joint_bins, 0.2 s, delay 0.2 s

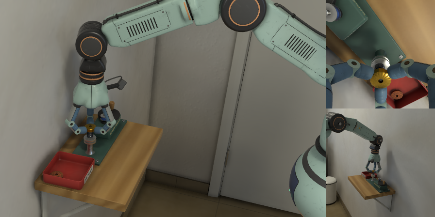R joints -20 46 61 -3 65 -95, 588 218 75, 0 0 -100, -44 90 0, 22, tips 0 -19 131, 17 9 132, -16 10 131. Torso joints 262. Camera 141 1182 780, 22 -83 -51, -95 -31 9

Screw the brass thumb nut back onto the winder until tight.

128 128 128 128 128 211 12 128 128 128 128 128 128 128 128 128 128
